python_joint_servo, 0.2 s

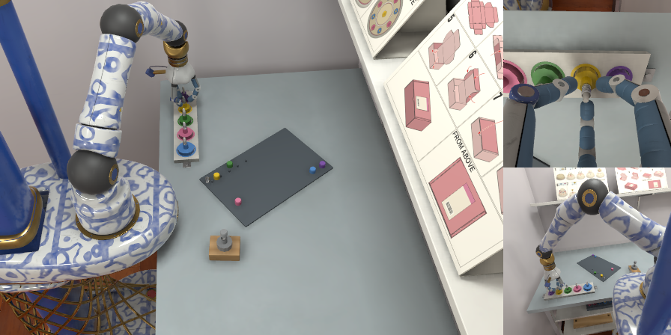R joints -70 45 -3 88 2 47 6, 253 488 59, 0 0 -100, 49 87 0, 26, tips 0 -21 146, 18 10 146, -18 11 146. Torso joints 554. Base. Camera 337 -819 1220, 7 65 -76, 99 -10 0
arm.servo_j([-1.226, 0.787, -0.045, 1.543, 0.042, 0.812, 0.111])
arm.gripper.move(0.026)
arm.move_thumb(0.000, -0.021, 0.146)
arm.move_index(0.018, 0.010, 0.146)
arm.move_middle(-0.018, 0.011, 0.146)
torso.move(0.554)
base.move(0.000, 0.000, 0.000)

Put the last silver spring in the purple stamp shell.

arm.servo_j([-1.226, 0.780, -0.045, 1.547, 0.041, 0.815, 0.111])
arm.gripper.move(0.029)
arm.move_thumb(0.000, -0.022, 0.146)
arm.move_index(0.020, 0.011, 0.146)
arm.move_middle(-0.020, 0.012, 0.146)
